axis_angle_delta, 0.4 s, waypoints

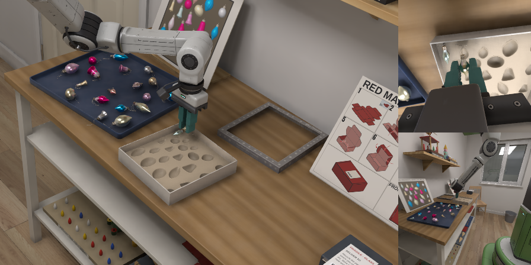R 696 -251 74, 0 0 -100, 5 -100 0, 17. Base. Camera -292 -1285 1087, 57 57 -59, 75 -66 9

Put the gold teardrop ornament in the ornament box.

position: 0.0 0.0 -3.8; rotation: -0.09 0.11 -0.99 0.7; gripper: 1.5
base: 0.0 0.0 0.0
